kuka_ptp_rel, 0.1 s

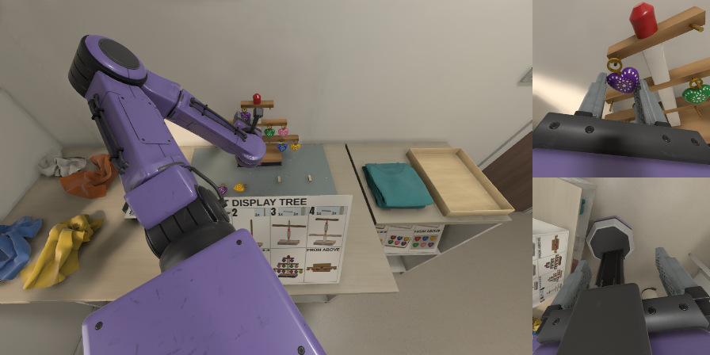R joints 170 35 35 119 -8 -91 72, 385 -177 391, 0 0 -100, 0 -100 0, 94. L joints 13 120 127 132 -23 100 68, 359 633 257, 38 91 -18, 69 -41 -60, 41. Torso joints 800. Base. Head 57 52. Camera 91 64 709, 34 52 -78, 84 -54 0

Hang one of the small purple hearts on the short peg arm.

L: PTP_REL {A1 -0.14, A2 -0.88, A3 0.22, A4 -1.12, A5 -0.15, A6 0.16, A7 -0.39}
L: GRIP(36.6)
